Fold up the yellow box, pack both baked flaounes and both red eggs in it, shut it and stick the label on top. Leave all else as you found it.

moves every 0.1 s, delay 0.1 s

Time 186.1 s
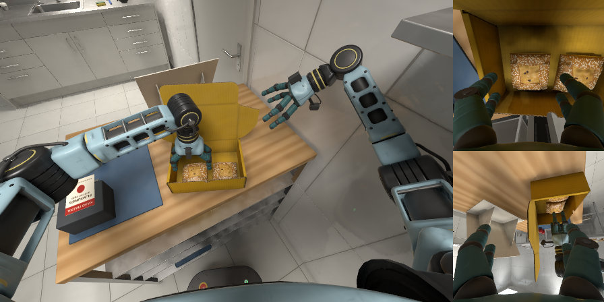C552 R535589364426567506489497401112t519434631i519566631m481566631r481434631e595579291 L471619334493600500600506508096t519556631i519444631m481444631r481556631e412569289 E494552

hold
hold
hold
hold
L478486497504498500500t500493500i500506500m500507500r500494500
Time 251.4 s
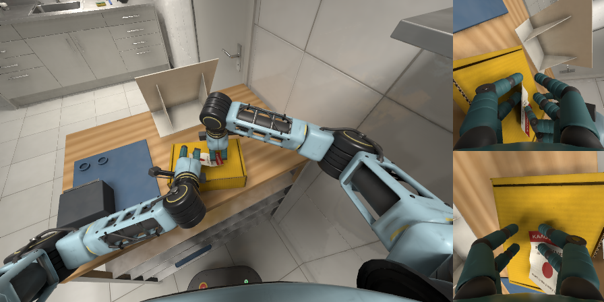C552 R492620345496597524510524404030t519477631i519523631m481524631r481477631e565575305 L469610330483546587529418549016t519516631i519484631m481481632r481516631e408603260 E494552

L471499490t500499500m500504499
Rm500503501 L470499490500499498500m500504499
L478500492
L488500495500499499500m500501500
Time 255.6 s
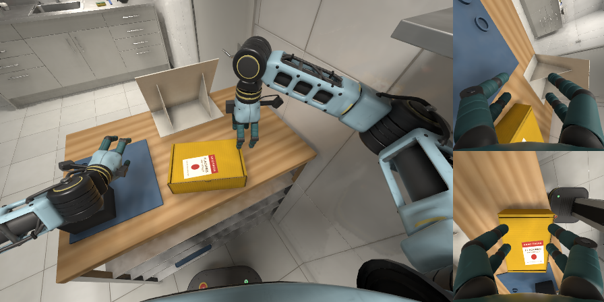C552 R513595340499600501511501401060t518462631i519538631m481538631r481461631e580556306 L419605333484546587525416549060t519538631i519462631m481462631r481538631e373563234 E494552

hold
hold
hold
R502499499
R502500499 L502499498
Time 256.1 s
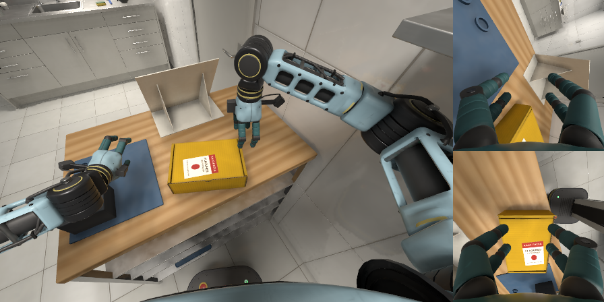C552 R513595340499600500511500401060t518462631i519538631m481538631r481461631e580556306 L419605333484546587525416549060t519538631i519462631m481462631r481538631e373563234 E494552

R502500499
R502500499
hold
hold
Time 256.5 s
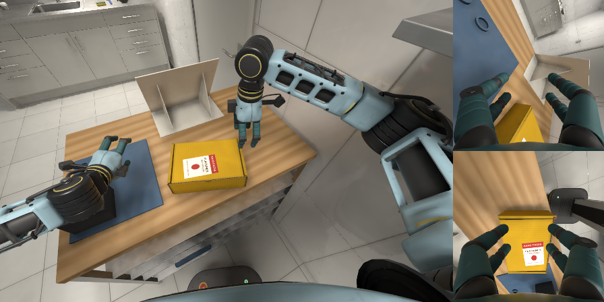C552 R514595340499600500511500401060t518462631i519538631m481538631r481461631e581556306 L419605333484546587525416549060t519538631i519462631m481462631r481538631e373564234 E494552

hold
hold
hold
hold
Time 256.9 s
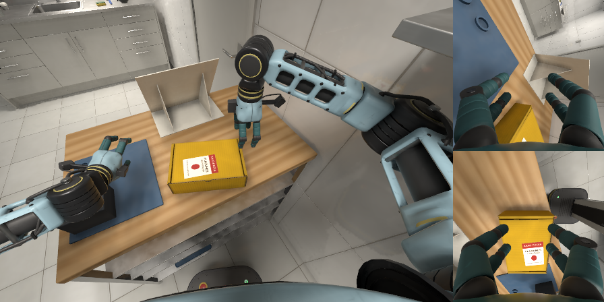C552 R514595340499600500511500401060t518462631i519538631m481538631r481461631e581556306 L419605333484546587525416549060t519538631i519462631m481462631r481538631e373564234 E494552

hold
hold
hold
hold
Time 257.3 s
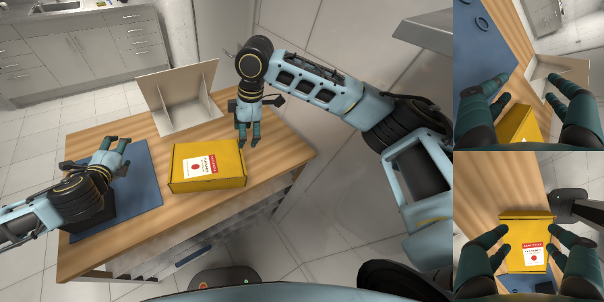C552 R514595341499600500511500401060t518462631i519538631m481538631r481461631e581556306 L419605333484546587525416549060t519538631i519462631m481462631r481538631e373564234 E494552

done
